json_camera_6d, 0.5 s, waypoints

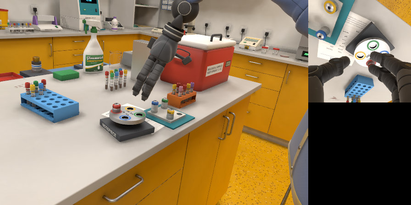R -31 -41 805, -44 83 34, -20 29 -94, 40, tips 0 -32 176, 15 31 178, -15 31 178. Base. Camera 380, 10 -93 -36
{"arm": {"position": [-0.031, -0.041, 0.805], "rotation": [0.875, 0.482, -0.037, -0.197, 0.286, -0.938], "gripper": 0.040, "thumb": [0.000, -0.032, 0.176], "index": [0.015, 0.031, 0.178], "middle": [-0.015, 0.031, 0.178]}, "base": [0.000, 0.000, 0.000]}

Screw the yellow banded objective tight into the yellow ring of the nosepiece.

{"arm": {"position": [0.006, -0.043, 0.824], "rotation": [0.663, 0.006, 0.748, 0.623, 0.550, -0.556], "gripper": 0.039, "thumb": [0.000, -0.032, 0.177], "index": [0.015, 0.030, 0.178], "middle": [-0.015, 0.030, 0.178]}, "base": [0.000, 0.000, 0.000]}
